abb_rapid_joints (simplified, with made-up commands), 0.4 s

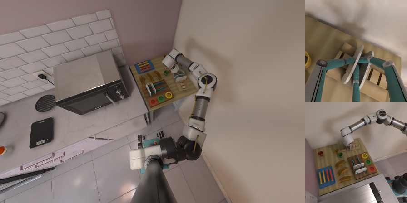R joints 112 33 -123 64 -100 89 21, 694 -403 945, 7 -58 -81, -99 -12 -1, 9, tips 0 -10 200, 9 6 200, -10 6 200. Torso joints 313. Base. Camera 92 -17 1814, 38 -6 -92, -16 -99 0
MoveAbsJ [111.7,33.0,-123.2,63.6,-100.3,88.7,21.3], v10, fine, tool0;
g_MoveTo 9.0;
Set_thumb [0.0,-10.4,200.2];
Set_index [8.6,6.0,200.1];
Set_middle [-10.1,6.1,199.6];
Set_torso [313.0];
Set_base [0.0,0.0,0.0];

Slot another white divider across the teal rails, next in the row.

MoveAbsJ [112.4,33.1,-123.0,63.9,-100.2,89.2,21.1], v20, fine, tool0;
g_MoveTo 0.0;
Set_thumb [0.0,0.1,196.6];
Set_index [-4.2,-2.3,195.1];
Set_middle [3.1,-1.7,195.1];
